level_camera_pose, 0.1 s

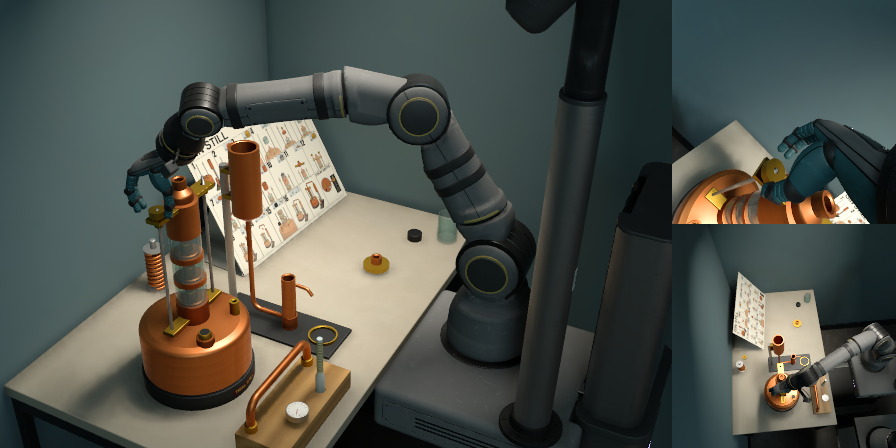R -295 715 1201, 0 100 -1, -89 1 46, 42, tips 10 11 104, 18 65 105, 3 66 105. Base. Camera 1841, 0 53 85, 100 0 0
R426679550500600499411501546042t500500500i500500500m500500500 B500500500

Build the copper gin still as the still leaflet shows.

R427679550500600499405501532030t503501500i500488500m500488500
